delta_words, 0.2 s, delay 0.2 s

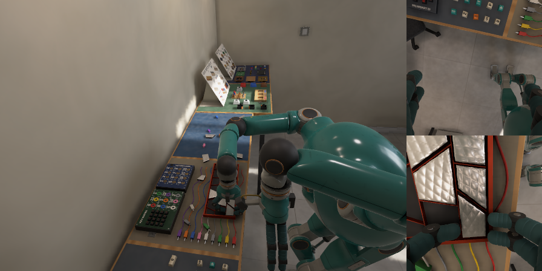R 45 770 670, 3 100 0, 98 -3 -17, 30, tips 0 -24 129, 12 23 131, -12 23 131. L 121 520 374, 0 100 0, 5 0 100, 126, tips 0 75 145, 12 -74 147, -12 -74 147. Base. Camera 786, -4 52 85, 100 8 0

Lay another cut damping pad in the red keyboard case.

R left 19 up 37 away 37 cw 22 open 6t500497500i500503500m500503500 L right 0 B500500500
